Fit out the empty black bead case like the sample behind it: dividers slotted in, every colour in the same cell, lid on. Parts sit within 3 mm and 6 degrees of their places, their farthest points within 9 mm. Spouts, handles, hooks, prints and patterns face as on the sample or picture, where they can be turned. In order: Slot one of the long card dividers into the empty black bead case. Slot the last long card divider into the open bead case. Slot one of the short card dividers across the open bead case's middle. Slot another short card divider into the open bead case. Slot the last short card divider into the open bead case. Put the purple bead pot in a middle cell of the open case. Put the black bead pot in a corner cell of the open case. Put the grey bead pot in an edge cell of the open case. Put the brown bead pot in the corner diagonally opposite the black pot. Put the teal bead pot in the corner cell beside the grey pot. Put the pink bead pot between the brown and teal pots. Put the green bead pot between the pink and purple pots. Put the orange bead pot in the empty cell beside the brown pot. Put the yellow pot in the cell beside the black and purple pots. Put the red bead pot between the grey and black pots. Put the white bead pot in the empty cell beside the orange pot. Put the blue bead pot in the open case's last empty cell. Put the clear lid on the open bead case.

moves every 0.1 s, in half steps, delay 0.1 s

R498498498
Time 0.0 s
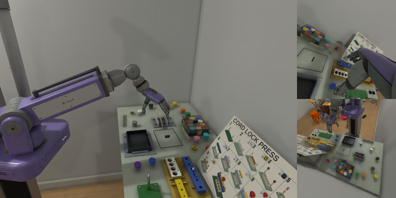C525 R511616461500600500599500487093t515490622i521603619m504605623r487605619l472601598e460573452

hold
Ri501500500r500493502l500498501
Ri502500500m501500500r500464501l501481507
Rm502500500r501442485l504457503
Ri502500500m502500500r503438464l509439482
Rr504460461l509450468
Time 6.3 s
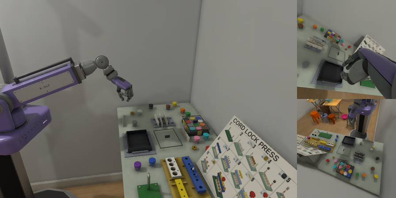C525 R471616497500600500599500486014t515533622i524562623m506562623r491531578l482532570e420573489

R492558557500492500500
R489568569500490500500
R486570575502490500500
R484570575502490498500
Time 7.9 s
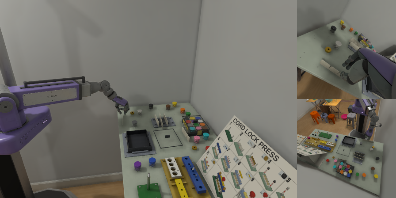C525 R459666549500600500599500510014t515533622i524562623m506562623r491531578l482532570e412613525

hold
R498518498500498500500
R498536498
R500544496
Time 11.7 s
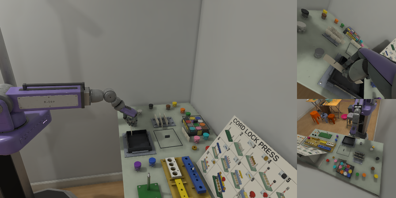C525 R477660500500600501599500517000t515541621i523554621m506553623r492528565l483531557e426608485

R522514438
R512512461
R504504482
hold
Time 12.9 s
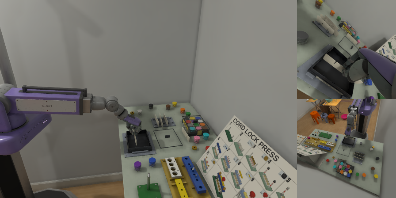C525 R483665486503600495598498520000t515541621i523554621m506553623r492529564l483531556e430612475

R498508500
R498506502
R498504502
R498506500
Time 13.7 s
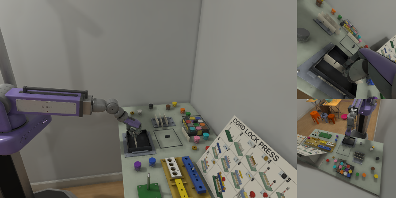C525 R483669487503600495598498520000t515541621i523554621m506553623r492529564l483531556e430615476

hold
R498500496504500500500
R499502494510500501500
R498508496510500501500
R498512496506500501500
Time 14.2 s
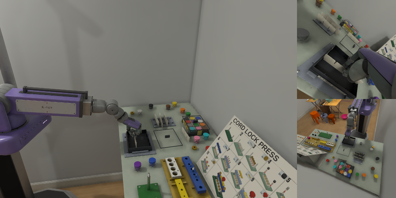C525 R483669486502600498598498520000t515541621i523554621m506553623r492529564l483531556e431616474

R498516498
R500514498
R500512498
R498508498
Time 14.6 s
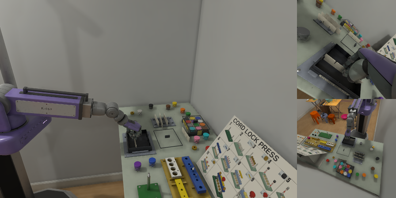C525 R483672486502600500598498520000t515541621i523554621m506553623r492529564l483531556e431618473

R498504498
hold
hold
R498502500t500508497i499496499m500496498r500500499
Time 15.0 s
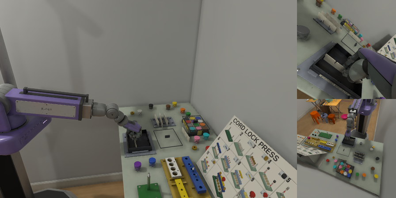C525 R483674486502600500598498520000t515541621i523554621m506553623r492529564l483531556e431619473

Rt499500500i500501500m500501500r500500499l500500499
Rt500499500r499500500l499500500
R498498498r499500500l500500501
Rt501499500i500501500m500501500r500500501l500500501
Rr501500500l501500500
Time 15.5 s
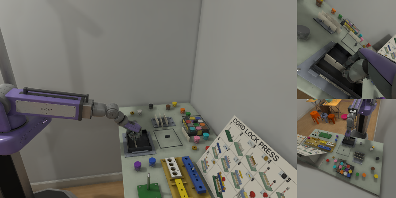C525 R483674486502600500598498520000t514539622i523555621m506555623r492529564l482531556e431619473

R500496498t500495500i500505501m500505500r501500500l501500501
R500492498t500495500i500506501m500506500r500500503l500500506
R500478500t500495500m500506500r499501510l500500509
R501466506l500501510
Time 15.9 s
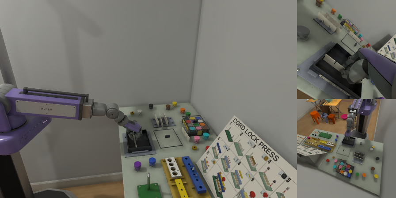C525 R483673486502600500598498520008t515536622i523559622m506559623r493529565l483531558e431619473

R510462517500502500500l500501505
R521466532r500501503l500502504
R537474554500504500500r500501503l500501502
R549482571500504500500i500501500l500501502
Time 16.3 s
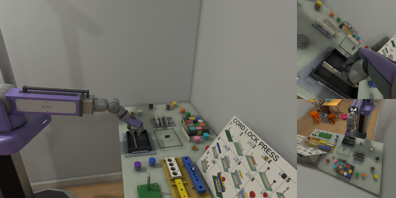C525 R485667489502600500598498519013t515534622i523561623m506562623r492530574l482532566e433613476

R556488582500504500500r499501502l500500502
R558490586502504500500l500500503
R559492588502506500500
R560494586500506500500
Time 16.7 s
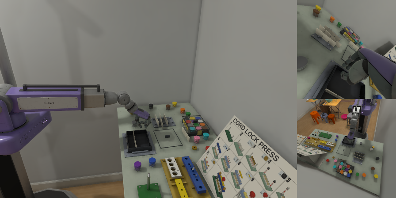C525 R496664507501600500599499516014t515533622i523562623m506562623r491531578l482532569e445611491

R558498586500506500500
R557500588
R557502588502504500500
R558504586500506500500
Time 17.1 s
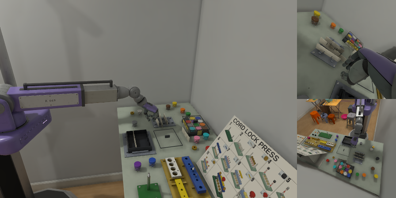C525 R509664525500600500599500512014t515533622i523562623m506562623r491532578l482532570e458611509

R554508582500506498500
R551510576500504498500
R538510558
R524508539502502500500
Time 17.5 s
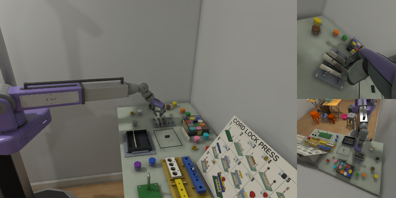C525 R521666543500600499600500508014t515533622i523562623m506562623r491532578l482532570e471613526

R510504517
hold
hold
hold
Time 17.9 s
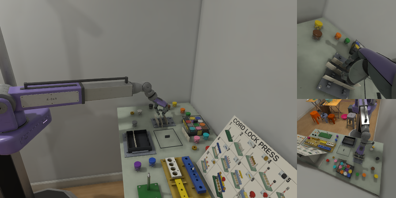C525 R524667548500600500600500507014t515533622i523562623m506562623r491532578l482532570e475614531

Rt500501500m500498500
Rt500503500i500497500m500496500
hold
hold
Rt500502499i500501500
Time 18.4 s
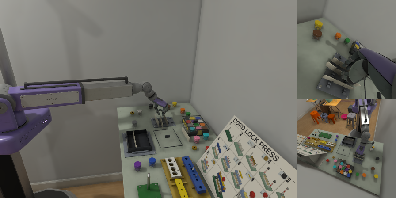C525 R524667548500600500600500507010t515535622i523561623m506560623r491532578l482532570e474614531

Rt501507498i500498500m500496499r500499497l501500499
R498500500t501500500i500499500m500499500r500500499l500500501
R498510498t501504499i500497499m500498499r500499498l501500500
R498522498t499497502i501500500m500503501r500500501l500500502
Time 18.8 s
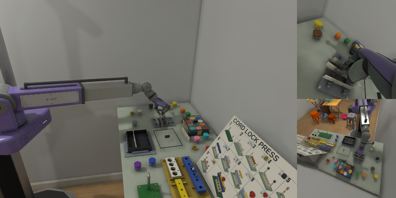C525 R524667548500600500600500507003t516540620i523559622m506556622r491531578l482532569e474615531

R498528498
R498526498t499497501i500501500
R498514498r500500499
R498504498
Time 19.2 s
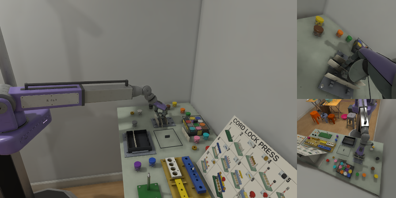C525 R524673548500600500600500507007t515537622i524559622m506559623r491531579l482532571e474619531

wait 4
R498496500
hold
hold
hold
Rt500503500i500503501m500496500
Rt500505500i500501500m500494499
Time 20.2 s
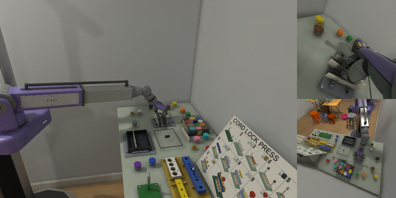C525 R524674548500600500600500507007t515537622i523559622m506559623r491531579l482532571e474620531

hold
Rt500504500i500498500m500495500
Rt500499500i500500501m501500500
hold
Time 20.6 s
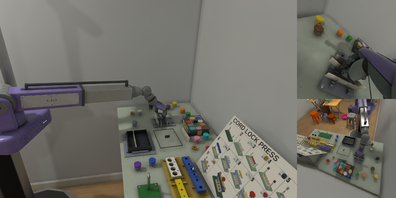C525 R524674548500600500600500507002t515540622i524559622m506554624r491531579l482532571e474620531

Ri500499500
Ri500496499
Rm499500500
Ri500496499
hold
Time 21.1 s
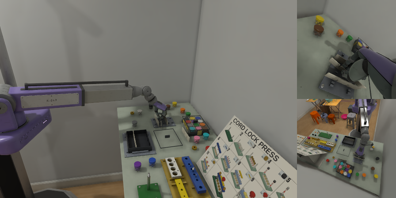C525 R524674548500600500600500507002t515539622i524557622m507555623r491531579l482532571e474620531

Ri500498500
Ri500497499
Rt501504499i500499500m500498499
Rt501511496i499497499m500494497r500499496l501500498
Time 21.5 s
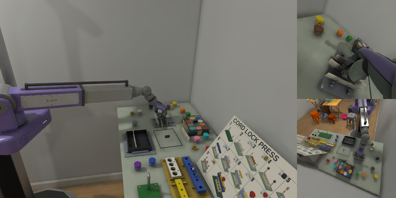C525 R524674548500600500600500507001t515539622i524554621m506555623r491531579l482532571e474620531

Rt502518492i498495498m500491495l502499496
R498486498t502517492i498492497r500499496
R497468494m499492496r500499496l502499496
R490450483r500499496l502499496
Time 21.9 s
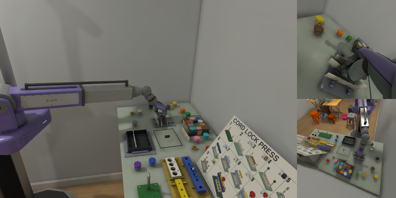C525 R524673548500600500600500507000t515542621i523554621m507553622r491530576l483531567e474619531

R481438470r500499496
R471440453500498500500r500499496l501499496
R462456438500496500500r500499496
R453476425500494500500
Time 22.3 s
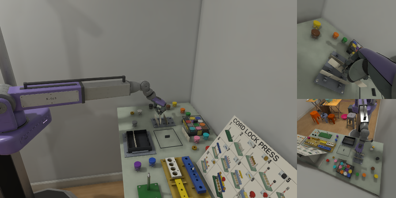C525 R521662542500600500600500507000t515542621i523554621m506553622r491529572l484530562e471610525

R449484412r500499496l500501498
R445490406500496500500
R443496404500494500500t501515493r500499496
R441500404498494500500r500500496l500501498
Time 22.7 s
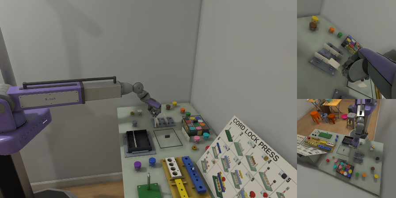C525 R511659525500600500599500511000t515542621i523554621m506553622r492528569l483530559e460607509

R441502404498494500500
R443506406500494502500
R447508410500496502500
R456510423500496500500r500501497
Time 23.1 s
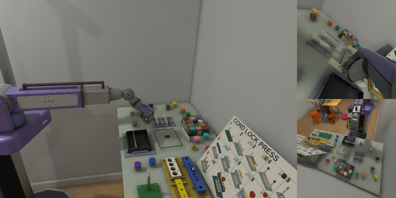C525 R499659506501600500599499515000t515542621i523554621m506553622r492528566l483531557e448608491

R466510442
R481506466
R491502485
hold
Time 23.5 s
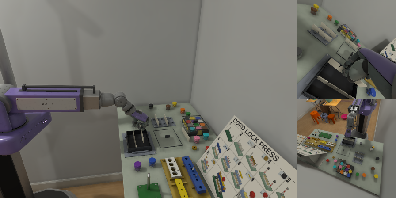C525 R492662493501600500598499517000t515542621i523554621m506553622r492529564l483531556e440609480

hold
hold
R498506500496494500500
R498514500492490497500
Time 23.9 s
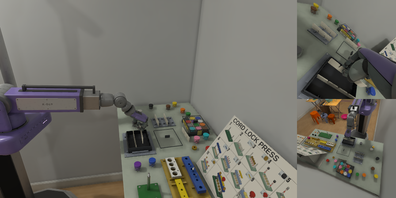C525 R492662493501600500598500517000t515542621i523554621m506553622r492529564l483531556e440609479

R500516500
R500512500
R498510500
R498508500
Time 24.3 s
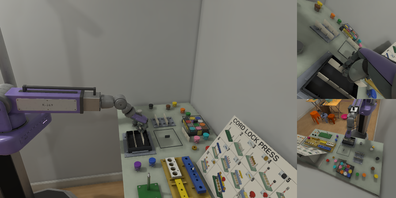C525 R492665493502600497598499522000t515542621i523554621m506553622r492529564l483531556e440612480

R498506500
R498504502
R498504502
R498506500
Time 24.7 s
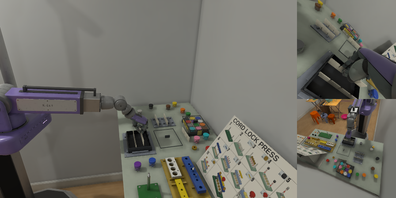C525 R492667494502600497598499522000t515542621i523554621m506553622r492529564l483531556e440614480

R498508498
R498508496
hold
hold
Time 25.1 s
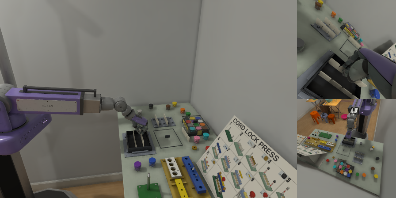C525 R492669494502600497598499522000t515542621i523554621m506553622r492529564l483531556e440615480

hold
R498498498504500500500
R500500496508500501500
R500506496508500501500
R498510496
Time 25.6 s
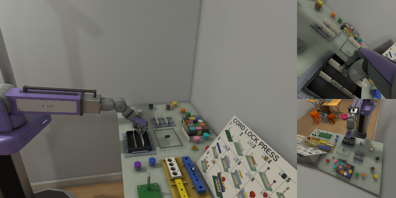C525 R492669494501600499598499521000t515542621i523554621m506553622r492529564l483531556e440615479

R498514498502500500500
R498514498
R498512498
R498510498t501514494i498491497m499493497
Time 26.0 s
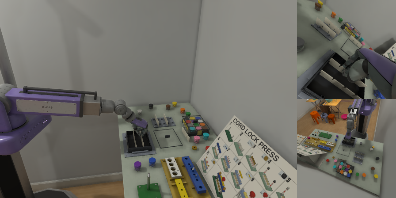C525 R492672493501600501598499522000t515542621i523554621m506553622r492529564l483531556e441618478

hold
hold
hold
Rt501511495i499494498m500495498r500500499
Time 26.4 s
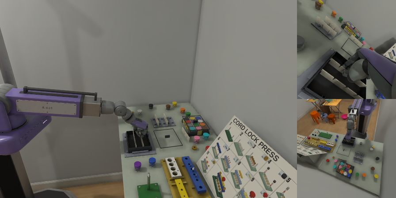C525 R492673493501600501598499521000t515541621i523553621m506553622r492529564l483531556e441619478

R498502498t500504498i500498499m500498499
R498500498t500499500i500501500m500501500r499500500
R498496498r499500500
Ri500501500m500501500r500500499
Rt500499500i500501500m500501500r500500499
R498496498t500497500i500503501m500503500
R500492500t500494500i500507502m500506500r500500503l500499504
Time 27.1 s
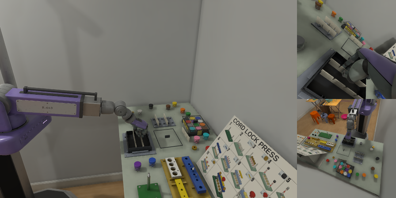C525 R492673493501600501598499521001t515539622i523555621m506555623r492529565l483531556e441619478

R500478502m500506500r500501507l500500505
R503464506r500501505l500501510
R510462521r500500503l500500507
R522468542r500501503l500500506
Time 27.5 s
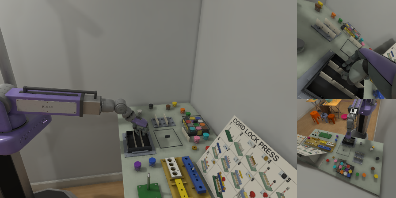C525 R492669494501600501598499522013t515533622i523562623m506561623r492529570l483531562e441616479

R533478568r499501503l500500505
R544484585500502500500m501501500r499501503
R549490595r499501503
R550494600500500500500r500501503l501501502
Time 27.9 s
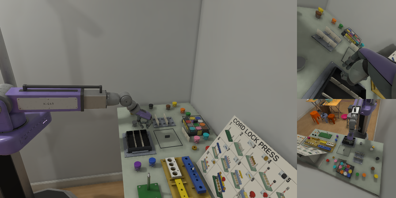C525 R499664507501600501598499521014t515533622i523562623m506562623r491530575l482531568e448612490

R548498599500500500500
R548502599
R547506595500500500500l500501501
R545508589500500500500l500501501
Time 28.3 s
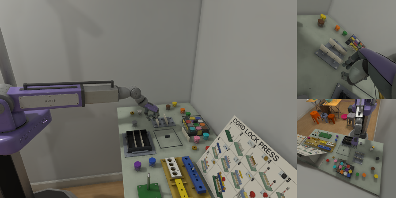C525 R509664528500600500598500520014t515533622i523562623m507562623r491531578l482531570e459612509

R533510568
R522512544
R508508521
R502502504500500500500
